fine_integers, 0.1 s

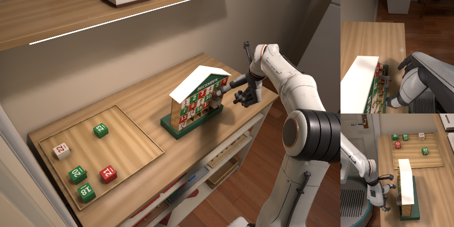R 561 -364 177, 46 41 -79, -22 -80 -55, 77, tips 21 -1 176, 22 134 178, 9 62 105, -14 58 92, -30 56 83. Base. Camera 89 345 852, 55 -44 -71, -58 -81 6
56128,-36399,17715,-25173,4719,-5382,7734,2130,-71,17638,2156,13412,17794,902,6176,10466,-1404,5780,9229,-3024,5556,8300,0,0,0

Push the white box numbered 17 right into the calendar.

56105,-37031,19897,-22542,6575,-4416,8308,2153,-486,17632,2181,13748,17799,903,6144,10546,-1404,5680,9329,-2974,5572,8439,10,-3,-1
